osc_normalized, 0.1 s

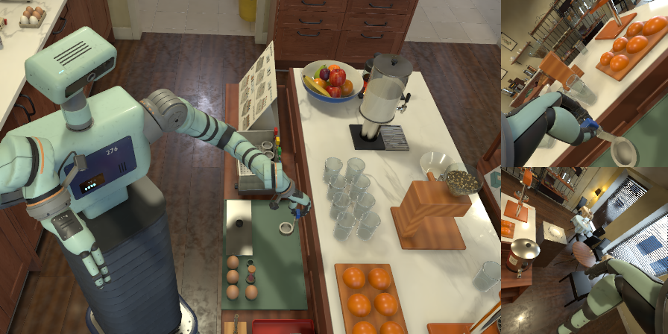R 432 -181 736, 0 0 -100, 100 0 0, 81, tips 13 -10 103, 18 89 104, 3 90 105. L 379 480 238, 0 0 -100, -63 -78 0, 8, tips 13 -30 104, 18 -51 105, 3 -51 105. Base. Camera 880 -260 1420, -47 47 -74, 66 75 5

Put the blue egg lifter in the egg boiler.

[0.000, 0.000, 0.000, 0.000, 0.000, 0.000, -1.00, 0.000, 0.000, 0.000, 0.000, 0.000, 0.000, 0.000, 0.000, 0.000, -0.118, 0.084, 0.023, -0.006, 0.002, 0.007, 1.00, 0.000, 0.000, 0.000, 0.000, 0.000, 0.000, 0.000, 0.000, 0.000, 0.000, 0.000, 0.000]
